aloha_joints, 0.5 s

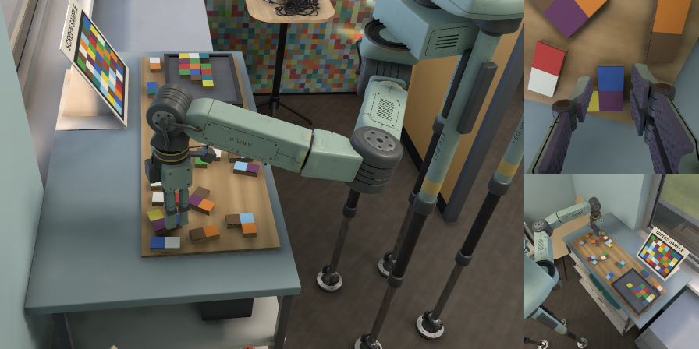R joints -60 95 80 90 86 100 145, 757 147 52, 0 0 -100, -9 100 0, 38. Torso joints 583. Base. Camera 943 936 879, -32 -68 -66, -93 35 9
[-1.055, 1.649, 1.402, 1.567, 1.493, 1.739, 2.531, 0.32, 0.583, 0.000, 0.000, 0.000]

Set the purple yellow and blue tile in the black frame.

[-1.060, 1.630, 1.421, 1.580, 1.510, 1.719, 2.517, 0.17, 0.583, 0.000, 0.000, 0.000]
